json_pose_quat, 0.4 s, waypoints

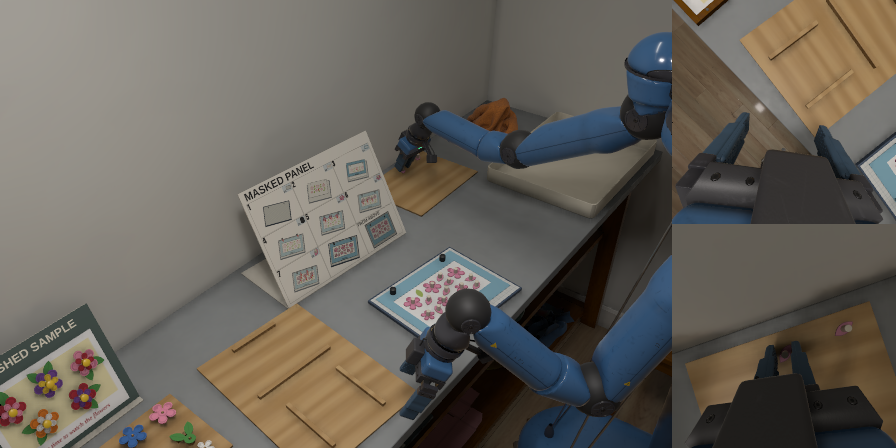R 600 -702 30, 31 -29 -91, -68 -73 0, 22. L 547 262 123, 42 2 -91, 5 -100 0, 94. Base. Camera 536 1093 1107, 13 -80 -59, -99 -12 -4
{"right": {"position": [0.600, -0.702, 0.030], "rotation": [0.079, 0.909, -0.356, 0.203], "gripper": 0.022}, "left": {"position": [0.547, 0.262, 0.123], "rotation": [0.003, -0.976, -0.023, -0.216], "gripper": 0.094}, "base": [0.000, 0.000, 0.000]}

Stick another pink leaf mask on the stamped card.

{"right": {"position": [0.600, -0.702, 0.027], "rotation": [0.079, 0.909, -0.356, 0.204], "gripper": 0.000}}
